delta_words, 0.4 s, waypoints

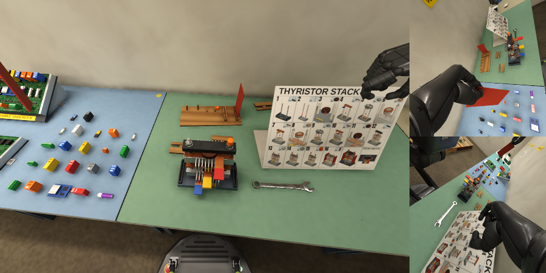R 403 245 303, 0 100 0, -100 0 0, 17, tips 17 25 107, 17 69 108, 6 44 75, -10 40 66, -21 39 59. L -399 109 305, 1 100 0, -87 1 -49, 0, tips 16 -40 124, 20 -53 126, 5 -51 124, -13 -47 122, -27 -49 109. Base. Head 0 48. Camera 562, 0 79 62, 100 0 0

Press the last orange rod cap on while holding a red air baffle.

R right 0 tipaway 0 open 1t501499500i500500500m500500500r500500499l500500500 L left 7 up 3 near 2 tipaway 0t498477489i500518492m500504498r501503498l500499500 B500500500 E501500
